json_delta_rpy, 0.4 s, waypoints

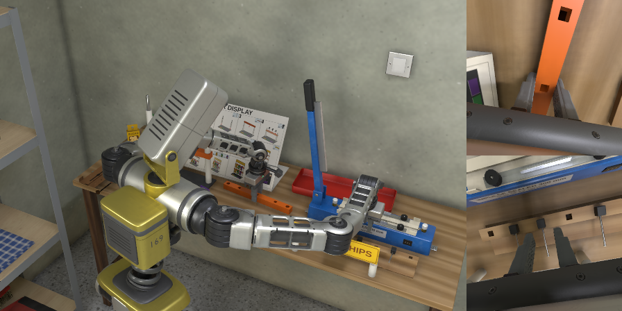R 573 -377 117, 25 7 -97, 26 -97 0, 29. L 569 78 15, 0 0 -100, -99 -13 0, 25. Base. Camera -756 -969 1294, 63 56 -54, 66 -75 0

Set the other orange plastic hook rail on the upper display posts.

{"left": {"position": {"x": -1.0, "y": 0.4, "z": 22.0}, "grip": 0.00}}
